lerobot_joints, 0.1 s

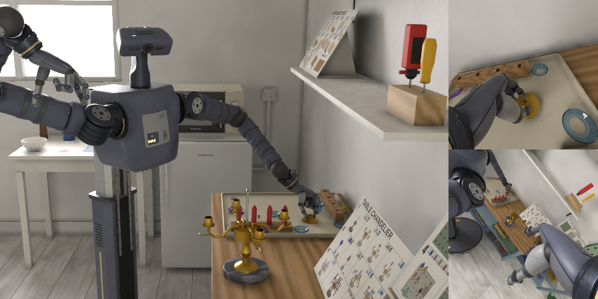R joints 51 124 -17 92 154 -107 -53, 220 -460 607, 0 0 -100, 50 87 0, 96, tips 15 -12 123, 24 106 124, 6 107 125, -10 40 66, -21 39 60. L joints 4 76 -41 93 16 -32 116, 474 519 35, 30 -24 -92, -62 -78 0, 9, tips 15 -30 124, 16 -64 125, 6 -44 66, -10 -40 59, -21 -40 53. Torso joints 745. Base. Camera 1294 -1252 829, -56 79 -26, 81 58 1
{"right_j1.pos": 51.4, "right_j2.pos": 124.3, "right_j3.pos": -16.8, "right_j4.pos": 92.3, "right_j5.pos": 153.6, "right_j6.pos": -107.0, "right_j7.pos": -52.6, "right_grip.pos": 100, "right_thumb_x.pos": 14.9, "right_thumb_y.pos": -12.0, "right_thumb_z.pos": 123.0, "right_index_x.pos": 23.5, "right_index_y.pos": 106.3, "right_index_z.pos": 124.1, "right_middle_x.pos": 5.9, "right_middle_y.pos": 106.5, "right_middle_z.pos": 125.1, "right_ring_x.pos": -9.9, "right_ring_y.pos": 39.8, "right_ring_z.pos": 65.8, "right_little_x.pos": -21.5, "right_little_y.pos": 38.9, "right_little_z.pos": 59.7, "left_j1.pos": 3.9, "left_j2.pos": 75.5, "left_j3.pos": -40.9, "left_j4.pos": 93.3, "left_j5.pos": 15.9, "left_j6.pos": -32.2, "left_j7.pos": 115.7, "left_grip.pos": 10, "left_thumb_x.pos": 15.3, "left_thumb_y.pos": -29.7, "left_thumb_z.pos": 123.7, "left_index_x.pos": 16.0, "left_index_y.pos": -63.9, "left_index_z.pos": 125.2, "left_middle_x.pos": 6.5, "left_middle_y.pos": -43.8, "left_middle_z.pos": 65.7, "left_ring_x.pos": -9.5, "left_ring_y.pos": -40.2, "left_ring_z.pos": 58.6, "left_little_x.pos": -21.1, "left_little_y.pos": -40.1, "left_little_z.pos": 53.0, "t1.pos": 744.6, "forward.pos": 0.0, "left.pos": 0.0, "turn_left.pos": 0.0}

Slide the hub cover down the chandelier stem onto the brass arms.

{"right_j1.pos": 51.6, "right_j2.pos": 124.3, "right_j3.pos": -17.0, "right_j4.pos": 92.3, "right_j5.pos": 153.6, "right_j6.pos": -107.1, "right_j7.pos": -52.7, "right_grip.pos": 100, "right_thumb_x.pos": 15.0, "right_thumb_y.pos": -12.0, "right_thumb_z.pos": 122.9, "right_index_x.pos": 23.7, "right_index_y.pos": 105.9, "right_index_z.pos": 123.9, "right_middle_x.pos": 5.9, "right_middle_y.pos": 106.7, "right_middle_z.pos": 125.1, "right_ring_x.pos": -10.0, "right_ring_y.pos": 39.8, "right_ring_z.pos": 65.3, "right_little_x.pos": -20.9, "right_little_y.pos": 38.9, "right_little_z.pos": 59.3, "left_j1.pos": 3.7, "left_j2.pos": 79.6, "left_j3.pos": -40.3, "left_j4.pos": 97.3, "left_j5.pos": 18.6, "left_j6.pos": -33.1, "left_j7.pos": 115.6, "left_grip.pos": 0, "left_thumb_x.pos": 16.0, "left_thumb_y.pos": -37.0, "left_thumb_z.pos": 121.6, "left_index_x.pos": 16.1, "left_index_y.pos": -56.4, "left_index_z.pos": 122.7, "left_middle_x.pos": 6.5, "left_middle_y.pos": -43.8, "left_middle_z.pos": 63.6, "left_ring_x.pos": -9.6, "left_ring_y.pos": -40.7, "left_ring_z.pos": 57.2, "left_little_x.pos": -21.1, "left_little_y.pos": -41.0, "left_little_z.pos": 51.3, "t1.pos": 744.7, "forward.pos": 0.0, "left.pos": 0.0, "turn_left.pos": 0.0}
